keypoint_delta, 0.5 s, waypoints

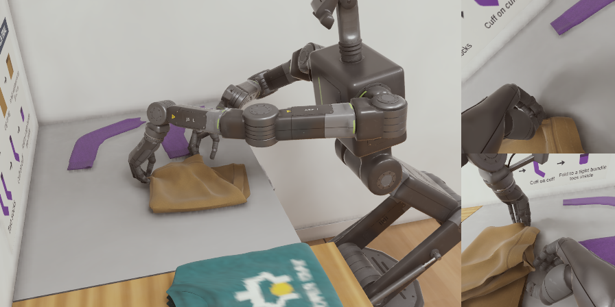R -128 909 1565, 2 70 -71, -100 2 0, 29, tips 15 25 125, 21 69 126, 4 69 125, -13 70 122, -28 71 110. L -295 916 1468, 20 98 5, 95 -20 22, 0, tips 15 -52 119, 22 -54 125, 4 -55 126, -13 -49 122, -27 -51 109. Base. Camera 1746, -3 50 87, 100 5 0

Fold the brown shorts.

R496479533512494493485494493t500493500i500506500m500506500r500507500l500506500 Lt506471480i497525487m501513493r500499500l500500500 B500500500
